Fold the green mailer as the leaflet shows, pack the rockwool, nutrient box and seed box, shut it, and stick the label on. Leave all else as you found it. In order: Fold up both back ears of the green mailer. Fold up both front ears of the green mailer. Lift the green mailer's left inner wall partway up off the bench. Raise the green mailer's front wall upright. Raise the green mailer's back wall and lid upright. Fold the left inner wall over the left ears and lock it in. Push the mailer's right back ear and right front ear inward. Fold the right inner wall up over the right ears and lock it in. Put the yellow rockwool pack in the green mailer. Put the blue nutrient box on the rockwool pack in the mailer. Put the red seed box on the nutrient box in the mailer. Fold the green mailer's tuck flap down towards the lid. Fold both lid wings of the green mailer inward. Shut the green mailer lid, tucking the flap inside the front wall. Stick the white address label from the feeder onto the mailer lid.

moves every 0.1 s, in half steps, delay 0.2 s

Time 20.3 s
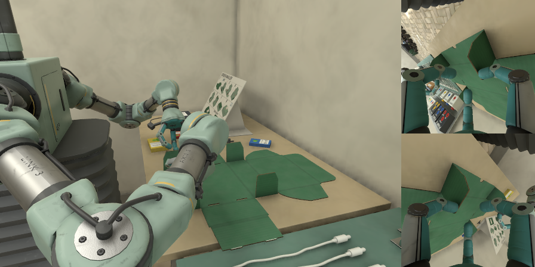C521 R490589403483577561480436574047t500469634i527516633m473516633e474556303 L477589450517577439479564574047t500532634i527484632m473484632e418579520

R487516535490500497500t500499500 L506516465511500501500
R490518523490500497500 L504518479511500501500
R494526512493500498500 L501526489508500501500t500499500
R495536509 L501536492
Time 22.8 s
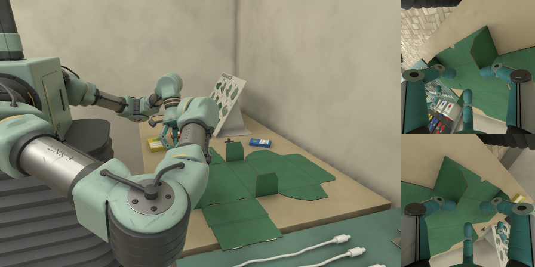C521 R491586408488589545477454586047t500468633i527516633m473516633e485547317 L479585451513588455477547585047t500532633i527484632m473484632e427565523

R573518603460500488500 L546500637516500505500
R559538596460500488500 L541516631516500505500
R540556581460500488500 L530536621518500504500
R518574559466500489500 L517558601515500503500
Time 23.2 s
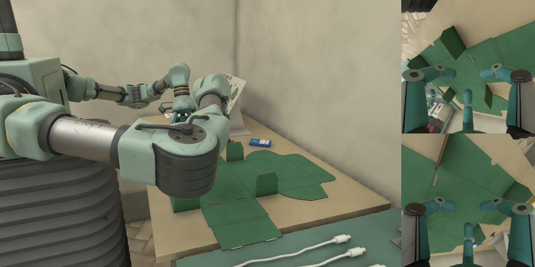C521 R504588422493597523475476594047t500469633i527516633m473516633e494539343 L486583474510593463475538589047t500531633i527484632m473484632e424554530

R505578542471500489500 L507572581515500503500e484516505
R496574524481500492500 L500574558512500503500
R494564512 L498566542511500501500
R497554502496500498500 L498554530508500501500
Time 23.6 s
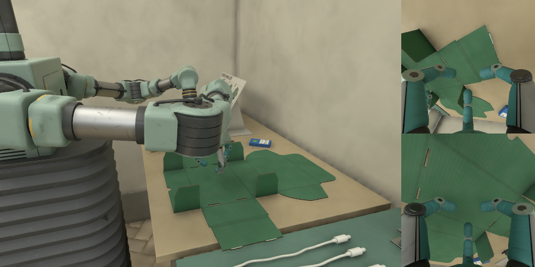C521 R508600432499600503474497596047t500469633i527516633m473516633e495539362 L490594491507596471475530592047t500531633i527484632m473484632e421555532

R499544498 L497542522507500499500
R498534497 L497526512
R498524497 L498510507503498500500
R499516498
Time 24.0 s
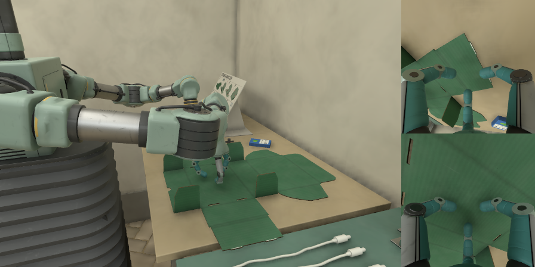C521 R507609433500600500474500596047t500469633i527516633m473516633e494544364 L489603497507597476475525593047t500531633i527484632m473484632e419558532

R499512498
R498512497
hold
Ri498500500m502499500 L500498497
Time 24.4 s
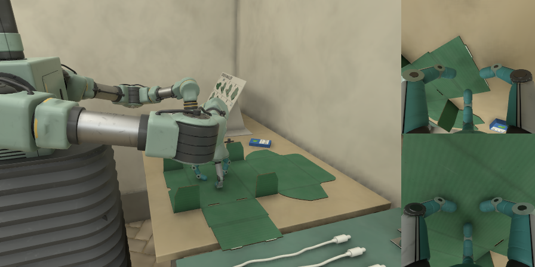C521 R507611433500600500474500596047t500469632i528515632m473515632e493545364 L489604498507597477474524593047t500531633i527484632m473484632e419558532

Rt500503500i495498499m505498499
hold
Rm504498499
Rm501499500
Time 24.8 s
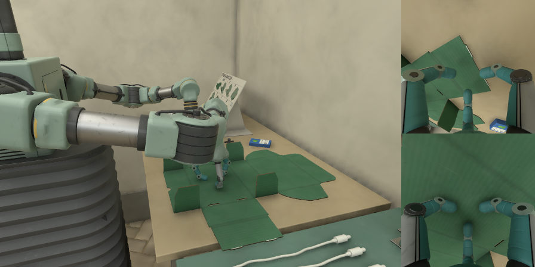C521 R507611433500600500474500596041t500470631i524514631m476514631e493545364 L489604498507597477474524593047t500531633i527484632m473484632e419558532

Rt500501501i500500501m499500501
Rt500500501i501501501m498501501 L500498497
Ri502501501
Ri502501502m497501502
Rt500499502i503501502
Rm497502502
Ri503502502
Rm497502502 L502506499
L504520502500502500500
Rm497502502 L505530504
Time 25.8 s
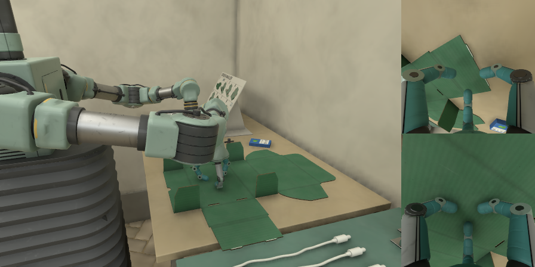C521 R508611433500600500474501597040t500470631i523513630m477514631e493545364 L490604498507597477474524593047t500531633i527484632m473484632e419558532

L504530502
L502522496
L501514492
L501506489
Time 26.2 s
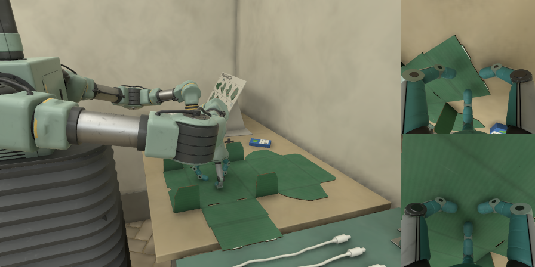C521 R508611433500600500474501597040t500470631i524514630m477514631e493545364 L490609498506597476475524594047t500531633i527484632m473484632e419560531

L505500486
L503500485
L502498486
L500494490
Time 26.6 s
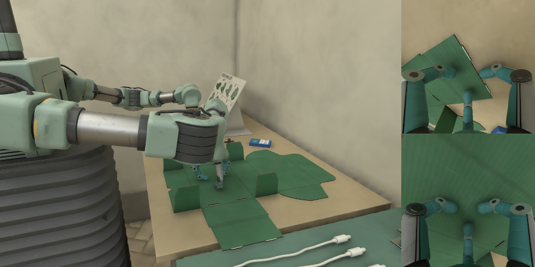C521 R508611433501600500474501596040t500470631i524514630m477514631e493545364 L491610497506597477475524594046t500531632i527484632m473484632e420561530

L499490493497500500500
L501482494493500498500
L500476497489500496500
L500472497482500494500
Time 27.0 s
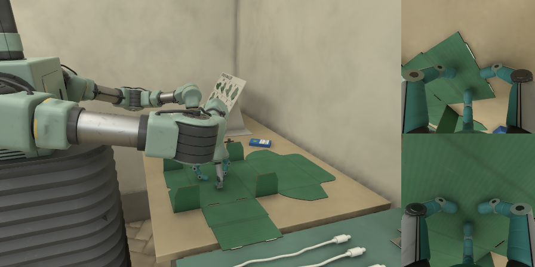C521 R508611433500600500474501597040t500470631i524514630m477514631e493545364 L491609495506597476475525594048t500533633i527484632m473484632e420561530

L499470496477502493500
L501466494471502492500t500497499
L499462493468500492500
L501458489465500491500t500495498
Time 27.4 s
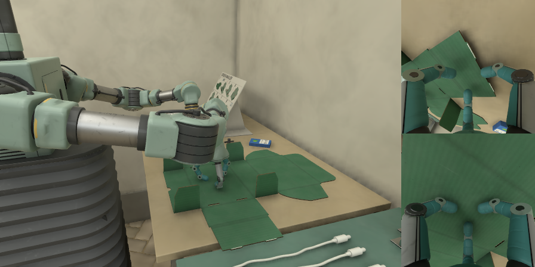C521 R508611433501600500474501597040t500470631i524514631m476514631e493545364 L491605495509594466476535591049t500534634i527484632m473484632e418561531

L503456485465500491500
L504456479465502491500t500494498
L505460474467500490500
L507464469474500492500
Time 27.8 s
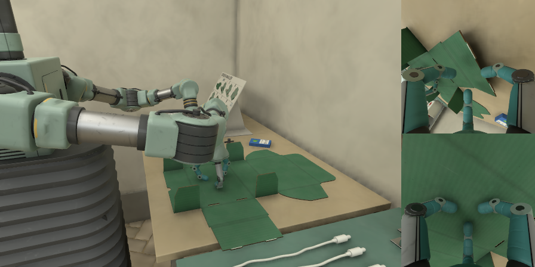C521 R507611433501600499474501597041t500470631i524514631m476514631e493545364 L491598494514585450478552582048t500533632i527484632m473484632e415562532

L507470467484500495500t500496501
L507480464
L507496464t500499502
L507498467t500502501
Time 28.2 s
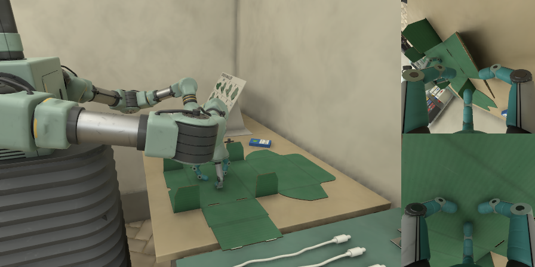C521 R507611433500600500474501597041t500470631i524514631m476514631e493545364 L493592490517577439480564574045t500528632i527484632m473484632e415564531

L509486465t500503500
L511464459t500503500
L512448453
L514442446
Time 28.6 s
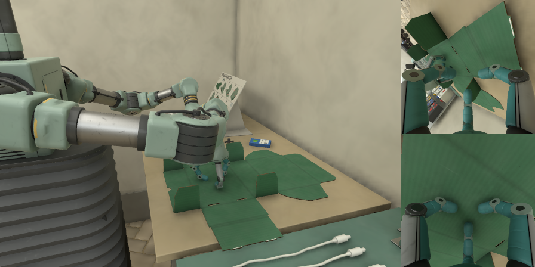C521 R508611433500600500474501597041t500470631i524514631m476514631e493545364 L494591484517577438480564574046t500530633i527484632m473484632e418565530

L515442441
L515444435
L516450429
L518456425e551496461
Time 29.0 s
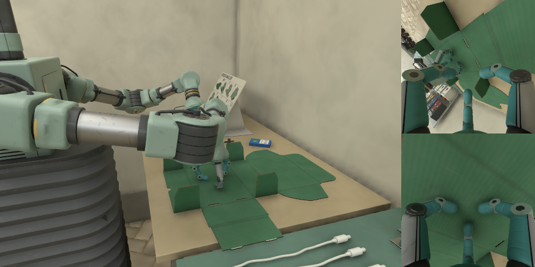C521 R508611433500600500474500597041t500470631i524514631m476514631e493545364 L497582475517577438480564574047t500531633i527484632m473484632e424562527

L521466420e551500455
L522476417
L522488417
L516494432
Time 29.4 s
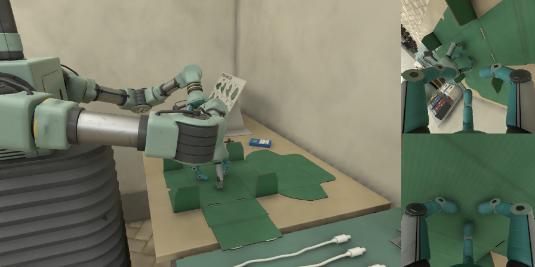C521 R508611433500600500474500597041t500470631i524514631m476514631e493545364 L500575463517577438480564574047t500531633i527484632m473484632e432561520

L508498458
hold
hold
L500498500
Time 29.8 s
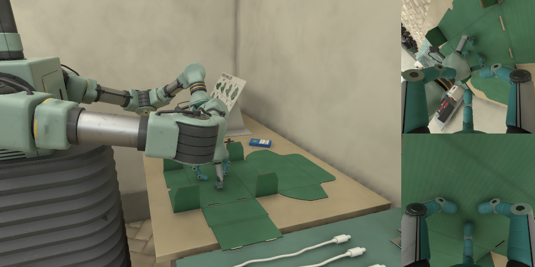C521 R508611433500600500474500596041t500471631i524514631m476514631e493545364 L502574452517577438480564574047t500531633i527484632m473484632e436562515

hold
L495494514503500500500
L486486541507500502500
L478480576514500505500
L470478602519500505500
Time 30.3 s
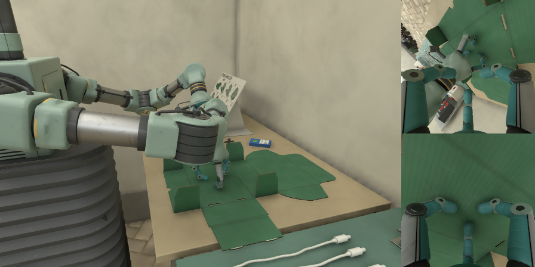C521 R508611433500600500474500596041t500471631i524514631m476514631e493545364 L502574453517577439480564575047t500531633i527484632m473484632e436560517

L468490621522500506500
L463512632526500508500
L461538639529500508500
L462558636529500508500
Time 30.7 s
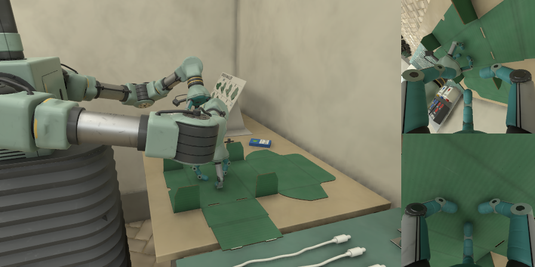C521 R508611433500600500474500596041t500471631i524514631m476514631e493545364 L498572471515584447478555581047t500531633i527484632m473484632e429552527

L466576620529500508500
L474594591529500508500
L483602553526500508500
L492600522523500507500
